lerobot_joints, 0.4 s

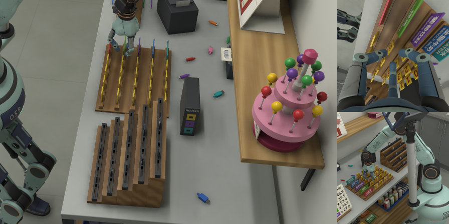R joints -45 26 108 -8 41 34, 324 333 932, 0 0 -100, 96 29 0, 30, tips 0 -23 147, 20 11 146, -20 11 146. Torso joints 274. Base. Camera 804 -989 2132, -14 67 -73, 94 32 11
{"j1.pos": -44.6, "j2.pos": 25.5, "j3.pos": 107.8, "j4.pos": -8.4, "j5.pos": 41.1, "j6.pos": 33.9, "grip.pos": 21, "thumb_x.pos": 0.0, "thumb_y.pos": -23.1, "thumb_z.pos": 146.7, "index_x.pos": 19.9, "index_y.pos": 11.4, "index_z.pos": 146.4, "middle_x.pos": -19.8, "middle_y.pos": 11.3, "middle_z.pos": 146.5, "t1.pos": 274.0, "forward.pos": 0.0, "left.pos": 0.0, "turn_left.pos": 0.0}

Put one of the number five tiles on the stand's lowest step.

{"j1.pos": -43.8, "j2.pos": 27.4, "j3.pos": 109.0, "j4.pos": -8.9, "j5.pos": 37.9, "j6.pos": 33.7, "grip.pos": 21, "thumb_x.pos": 0.0, "thumb_y.pos": -24.0, "thumb_z.pos": 146.9, "index_x.pos": 20.2, "index_y.pos": 11.6, "index_z.pos": 146.5, "middle_x.pos": -20.2, "middle_y.pos": 11.5, "middle_z.pos": 146.5, "t1.pos": 274.0, "forward.pos": 0.1, "left.pos": 0.0, "turn_left.pos": 0.0}
